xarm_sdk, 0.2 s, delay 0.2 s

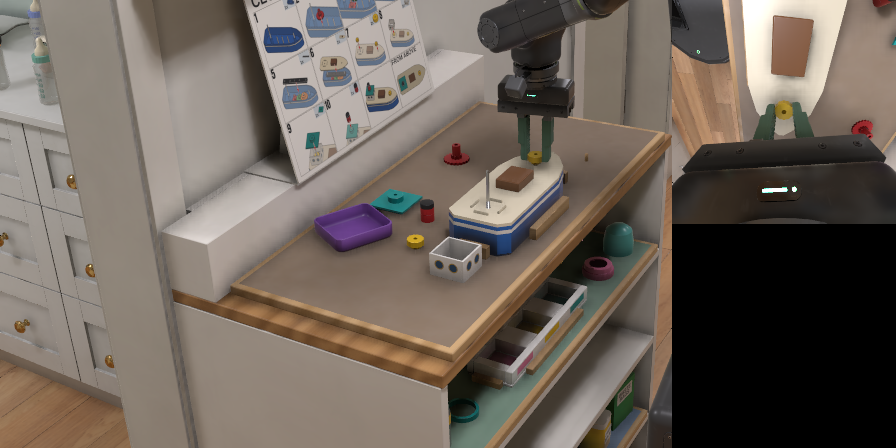R 443 -274 95, 0 0 -100, 100 4 0, 23. Base. Camera -49 1303 857, 43 -77 -47, -89 -44 -8
arm.set_servo_cartesian([443.2, -274.4, 95.2, -179.8, 0.0, 92.3])
arm.set_gripper_position(179)
base.move(0.0, 0.0, 0.0)

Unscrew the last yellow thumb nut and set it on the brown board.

arm.set_servo_cartesian([443.2, -274.0, 101.0, -180.2, 0.2, 94.4])
arm.set_gripper_position(1)
base.move(0.0, 0.1, 0.0)
